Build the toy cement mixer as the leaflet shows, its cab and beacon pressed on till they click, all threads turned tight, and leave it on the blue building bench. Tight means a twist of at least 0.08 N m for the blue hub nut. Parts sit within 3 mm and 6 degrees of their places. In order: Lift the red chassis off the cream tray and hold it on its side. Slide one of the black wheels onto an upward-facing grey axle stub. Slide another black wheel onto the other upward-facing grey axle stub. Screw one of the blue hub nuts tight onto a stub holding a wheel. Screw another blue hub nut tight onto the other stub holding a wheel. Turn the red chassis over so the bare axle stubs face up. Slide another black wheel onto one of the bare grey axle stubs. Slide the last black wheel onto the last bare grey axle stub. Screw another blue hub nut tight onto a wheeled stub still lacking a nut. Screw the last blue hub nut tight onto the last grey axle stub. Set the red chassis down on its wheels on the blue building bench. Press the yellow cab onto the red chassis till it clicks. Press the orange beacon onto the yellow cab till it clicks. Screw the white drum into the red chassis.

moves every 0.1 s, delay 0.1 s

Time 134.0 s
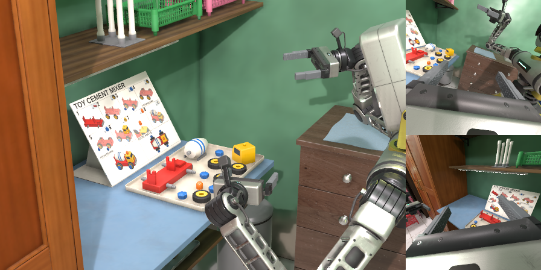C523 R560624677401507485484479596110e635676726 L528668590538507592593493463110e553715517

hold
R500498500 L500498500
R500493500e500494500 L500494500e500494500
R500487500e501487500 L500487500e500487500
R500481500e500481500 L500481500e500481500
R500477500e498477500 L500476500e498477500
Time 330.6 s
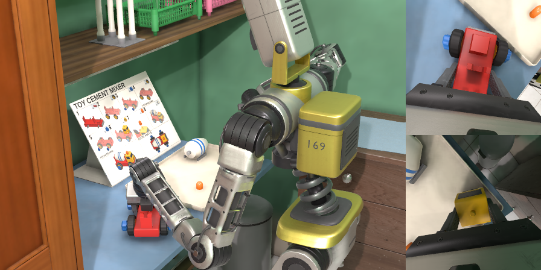C523 R532720735489598519587500549057e602634733 L458722636500587550600500499070e500702558

R498479497
R489473486500502500500
R480474473500504500500 L500502500500500500516
R473478463500506499500
R470482459500506500500
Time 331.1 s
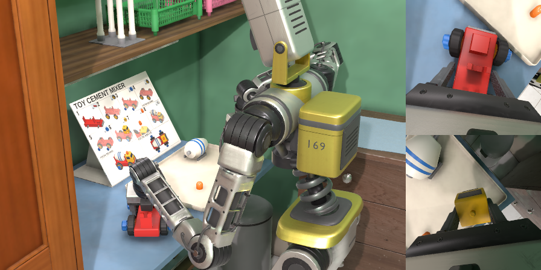C523 R526709728490598519589500546057e600632734 L458722636501587549600500499086e500702558

R469487457500506500500e447491507
R469490457500507500500
R468491456499507500500
R468493456499507500500 L500499499
R468494456500506500500 L500492496
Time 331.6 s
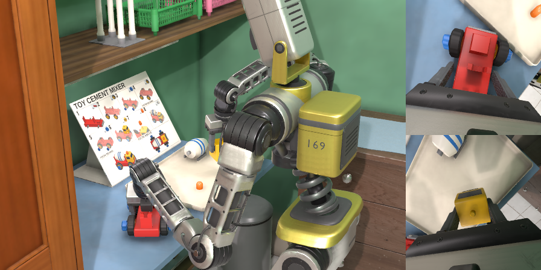C523 R509703705493598520594500534057e571629736 L458723636500587550600500499086e500702558

R468493455500506500500e442497483 L500484491
R468493455500507501500e444496477 L500474484e487494484
R468493456500507501500e447498473 L501468477501499500500e480486471
R468493456500506500500e451500470 L502469469502498500500e486483462
R468494456500506500500e454501466 L505476462502496500500
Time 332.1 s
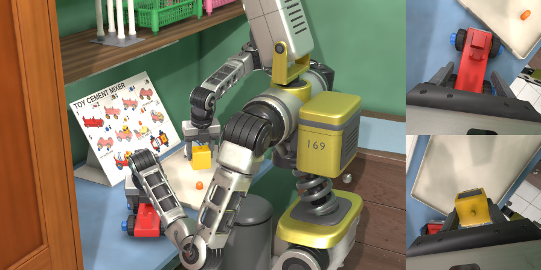C523 R492699681495598521597500522057e540628726 L458711628499586550600501500086e495699551

R468493456500506501500 L506483457503495500500
R468494456499506501500 L507488455503495500500
R468494456499506500500 L508491454503494500500e533493464
R468493456500507500500 L508493455504494500500e538493469
R469493455500507501500 L507495459503495500500e538493475
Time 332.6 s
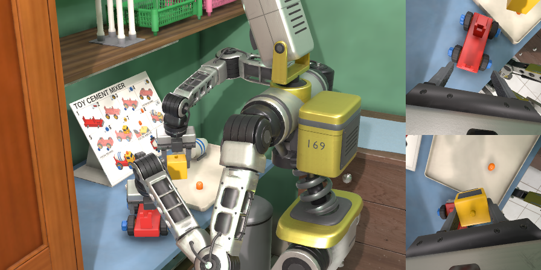C523 R475696658498598521599499511057e518629706 L461703605494583555600501510086e504694531

R469493456500506501500 L506496464503495500500e534493483
R471494461500505501500 L504497473502496500500e527495490
R475495467500505501500 L503498482501498500500
R482496475500504501500 L502499492
R488498484
